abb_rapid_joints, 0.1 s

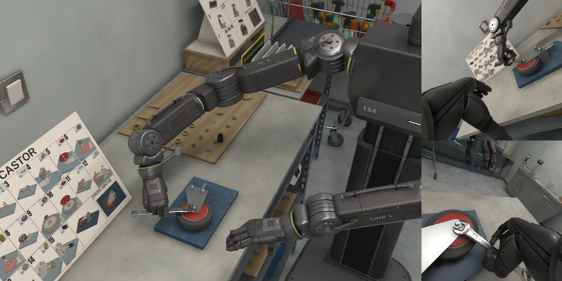R joints 57 54 -56 51 100 -69 -53, 567 -432 58, -17 3 -98, 74 66 -11, 3, tips 16 27 91, 16 47 92, 5 38 52, -8 36 47, -18 35 43. L joints 85 3 -106 64 102 -19 -11, 589 -168 117, 12 -27 -96, -41 87 -29, 81, tips 13 10 103, 18 -89 104, 3 -90 105, -11 -90 102, -24 -88 86. Torso joints 771. Base. Camera 1202 116 938, -67 -43 -61, -54 84 0
T_ROB_R: MoveAbsJ [57.2,53.8,-55.6,51.0,100.3,-69.4,-53.0], vmax, fine, tool0;
T_ROB_R: g_MoveTo 3.1;
T_ROB_R: Set_thumb [15.5,26.9,90.8];
T_ROB_R: Set_index [16.0,47.5,91.5];
T_ROB_R: Set_middle [5.3,37.8,52.3];
T_ROB_R: Set_ring [-8.2,36.0,47.1];
T_ROB_R: Set_little [-18.5,35.3,43.0];
T_ROB_L: MoveAbsJ [84.7,3.3,-106.3,64.2,101.7,-18.9,-11.0], vmax, fine, tool0;
T_ROB_L: g_MoveTo 80.6;
T_ROB_L: Set_thumb [12.6,10.4,103.3];
T_ROB_L: Set_index [17.7,-89.1,104.2];
T_ROB_L: Set_middle [3.3,-89.6,105.2];
T_ROB_L: Set_ring [-10.5,-90.1,102.1];
T_ROB_L: Set_little [-23.7,-87.9,85.7];
Set_torso [770.6];
Set_base [0.0,0.0,0.0];

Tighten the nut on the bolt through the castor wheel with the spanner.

T_ROB_R: MoveAbsJ [56.1,55.0,-55.5,53.7,100.5,-68.8,-51.7], vmax, fine, tool0;
T_ROB_R: g_MoveTo 0.0;
T_ROB_R: Set_thumb [16.2,33.9,87.1];
T_ROB_R: Set_index [16.7,42.1,89.3];
T_ROB_R: Set_middle [5.3,37.9,52.3];
T_ROB_R: Set_ring [-8.2,36.1,46.8];
T_ROB_R: Set_little [-18.2,35.3,43.0];
Set_base [0.1,0.0,0.0];
